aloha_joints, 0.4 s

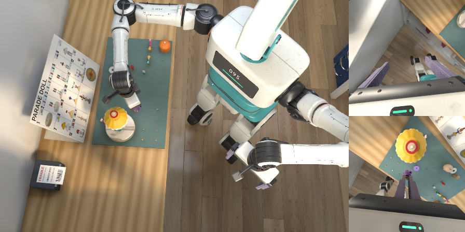R joints 88 53 -86 104 -85 95 68, 431 -248 206, -10 3 -99, -28 -96 0, 11. L joints -18 133 41 113 -46 88 -136, 357 258 404, 0 0 -100, 0 -100 0, 128. Torso joints 389. Base. Camera 663 206 1436, -24 -23 -94, -73 69 2
[-0.307, 2.330, 0.717, 1.966, -0.805, 1.527, -2.370, 1.00, 1.544, 0.922, -1.506, 1.814, -1.479, 1.657, 1.179, 0.08, 0.389, 0.000, 0.000, 0.000]

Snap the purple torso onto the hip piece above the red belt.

[-0.311, 2.326, 0.719, 1.969, -0.809, 1.527, -2.367, 1.00, 1.608, 0.924, -1.488, 1.741, -1.433, 1.650, 1.800, 0.00, 0.390, 0.000, 0.000, 0.000]
